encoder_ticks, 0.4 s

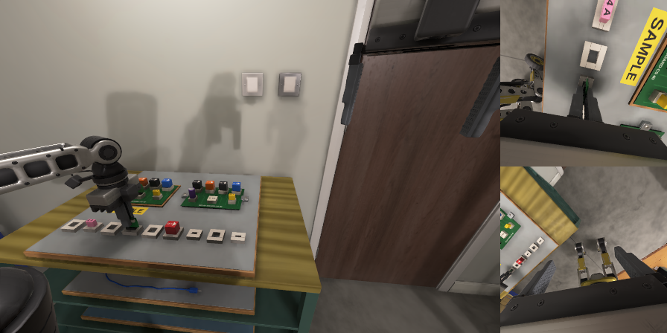R joints 150 -4 -125 56 -22 101 -133, 403 15 368, 0 0 -100, 0 -100 0, 110. L joints 78 112 -78 108 95 -89 -66, 244 545 64, 0 0 -100, 88 47 0, 5. Torso joints 278. Base. Camera 117 51 405, 76 50 -42, 55 -83 0
3755,2000,623,2687,1795,3202,536,110,2932,3327,1159,3274,3126,1037,1298,5,278,0,0,2048

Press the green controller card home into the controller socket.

3755,2000,623,2688,1795,3201,536,110,2934,3327,1179,3273,3132,1015,1299,0,278,0,0,2048
